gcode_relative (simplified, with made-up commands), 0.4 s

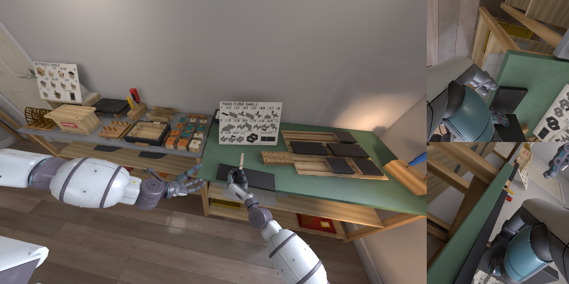R 601 -55 55, 100 -7 1, 7 100 0, 9, tips 22 43 153, 30 72 154, 7 72 155. L 498 145 144, 74 -67 0, 0 0 100, 119, tips 22 13 152, 30 -129 154, 5 -130 154. Base. Camera 132 14 753, 70 12 -71, 17 -99 0

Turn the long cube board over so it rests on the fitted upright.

T1 G91 G1 X-0.8 Y-4.6 Z43.6 A4.6 B-0.4 C0.1 S0.0
